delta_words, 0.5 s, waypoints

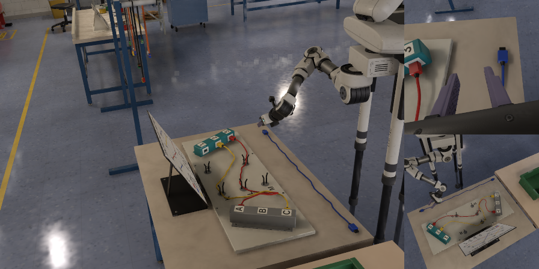R 237 963 1945, -37 64 67, 87 -1 48, 37. Base. Camera 1080, -4 46 89, 100 8 0

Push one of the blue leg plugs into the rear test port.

R right 34 down 39 away 77 cw 13 B500500500
